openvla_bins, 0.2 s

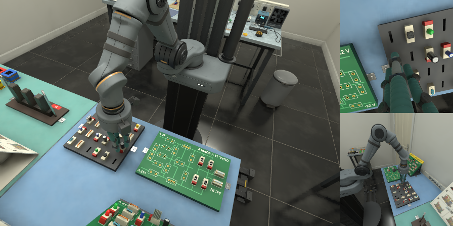R -181 116 693, -9 67 73, -99 4 -15, 26. Base. Camera 1466, 9 -67 -73

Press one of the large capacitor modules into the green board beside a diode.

126 138 139 128 129 129 52 128 128 128
